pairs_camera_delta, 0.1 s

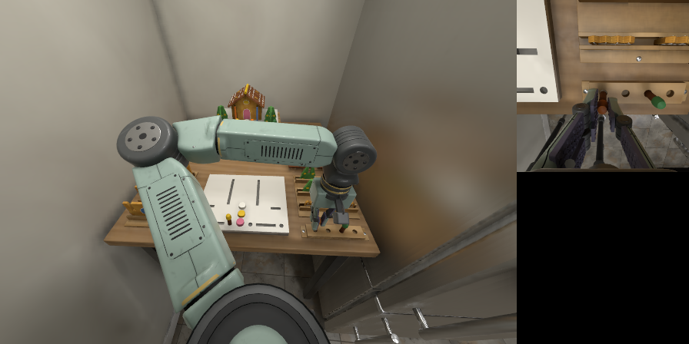R 172 137 489, 0 73 68, 100 3 -3, 13. Base. Head 0 43. Camera 504, 0 -73 -68

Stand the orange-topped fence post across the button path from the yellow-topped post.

position x=-34 y=-15 z=-12 rotation rx=+0.0 ry=-0.1 rz=+0.0 grip=-4 | base forward=+0 left=+0 turn_left=+0.0
